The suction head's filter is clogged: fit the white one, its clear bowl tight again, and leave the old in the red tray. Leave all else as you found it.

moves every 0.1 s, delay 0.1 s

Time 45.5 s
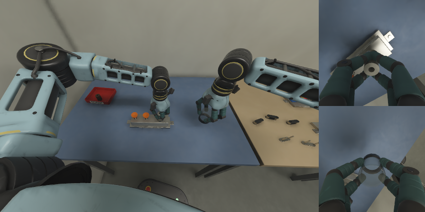C550 R547591315500600500538500408027t519478630i519522630m481521630r481480630e605539265 L499611328501600500573499432000t520503631i519497629m481495630r481501628e425538315

Ri504473487m504474488r504525489 L500499499
Ri504473487m504474488r504525489
Ri504473487m504474488r504525489 Lt499490495i500514493m500513493r500489494
Ri504473487m504474488r504525489 Lt499499497i500504497m500504497r500499498
Ri504473487m504474488r504525489 Lt499509500i500492501m500493501r500511502
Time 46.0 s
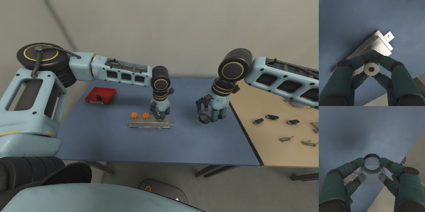C550 R547591315500600500538500408027t519478630i519522630m481521630r481480630e605539265 L499611328500600500573499432000t520503630i519497629m481495629r481501628e425538315

Ri504473487m504474488r504525489 Lt499513501i500487502m500489502r500515503
Ri504473487m504474488r504525489 Lt499513502i500485503m500488503r500516503
Ri504473487m504474488r504525489 Lt499507501i500489502m500491502r500513502
Ri504473487m504474488r504525489 Lt500502500i500496500m500497500r500504500
Ri504473487m504474488r504525489 Lt500499500i500500499
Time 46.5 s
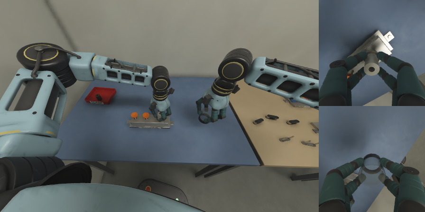C550 R547591315500600500538500408027t519478630i519522630m481521630r481480630e605539265 L499611328500600500573499432018t519517631i519483632m481483632r481518631e425538315

Ri504473487m504474488r504525489 L499496499t500511500i500490500m500489500r500510500
Ri504473487m504474488r504525489 L499488499i500489500m500489500
R496499500i504473487m504474488r504525489 L499475499
R488499502i504473487m504474488r504525489 L499462499
R474499506i504473487m504474488r504525489 L490457501
R457500510i504473487m504474488r504525489 L476460505
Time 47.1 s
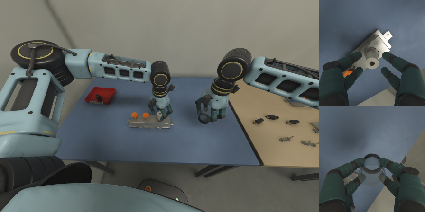C550 R546591315500600500538500408027t519478630i519522630m481521630r481480630e604539266 L499604328501600500573499432039t519528631i519472631m481473631r481528631e424536314

R442500514i504473487m504474488r505525489e457497533 L457470511e464492484
R432500516i504473487m504474488r505525489e447495535 L441480516
R427499518t499520493i504470485m504470486r504529487 L431487519
R426499518t499522491i504466482m504467483r504532484 L426491519
R430500517t499524490i504463479m504464480r504535481 L424492520
